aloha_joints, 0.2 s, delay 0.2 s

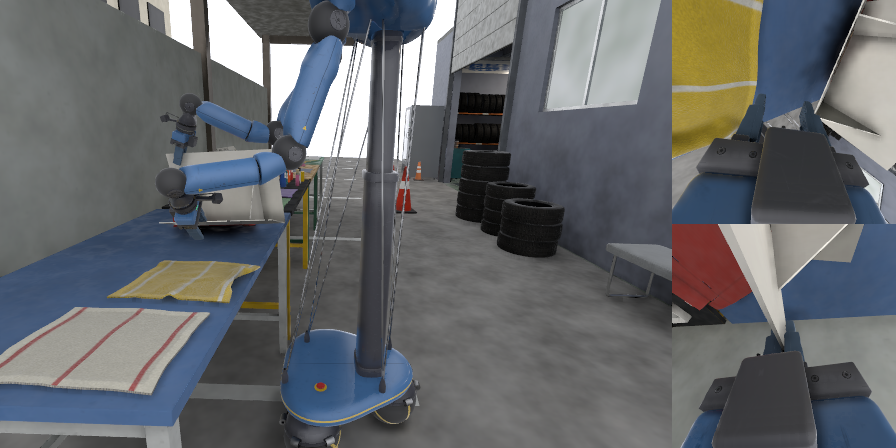R joints -20 29 85 -19 -98 -161, 640 -85 1095, 35 -21 -91, 10 98 -19, 8. L joints 27 13 71 40 -105 -23, 459 256 931, -2 -70 -71, 2 -71 70, 50. Torso joints 841. Base. Camera 85 1308 1232, -4 -97 -26, -100 3 3
[0.476, 0.229, 1.235, 0.695, -1.836, -0.403, 0.54, -0.355, 0.503, 1.481, -0.333, -1.702, -2.812, 0.08, 0.841, 0.000, 0.000, 0.000]

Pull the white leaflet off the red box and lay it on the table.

[0.410, 0.256, 1.131, 0.823, -1.822, -0.371, 0.54, -0.311, 0.511, 1.485, -0.276, -1.708, -2.820, 0.00, 0.841, 0.000, 0.000, 0.000]
